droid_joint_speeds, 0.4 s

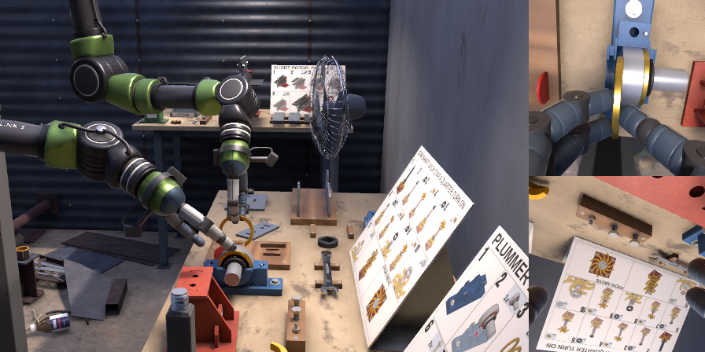R joints -10 -28 108 -63 -35 -59, 449 -200 990, 67 22 -71, -49 85 -21, 102, tips 0 -60 145, 12 59 147, -12 59 147. L joints -20 3 89 38 -79 106, 461 13 960, 0 -1 -100, 0 -100 1, 1, tips 0 9 146, 12 -10 147, -12 -9 147. Torso joints 839. Base. Camera 595 -1108 1350, -6 96 -27, 100 7 0

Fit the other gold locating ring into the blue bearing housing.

[0.00, 0.00, 0.00, 0.00, 0.00, 0.00, 0.19, 0.000, 0.000, 0.000, 0.000, 0.000, 0.000, 0.000, 0.000, 0.000, 0.02, 0.00, -0.17, 0.10, 0.15, -0.16, 1.00, 0.000, 0.000, 0.000, 0.000, 0.000, 0.000, 0.000, 0.000, 0.000, 0.000, 0.000, 0.000, 0.000]
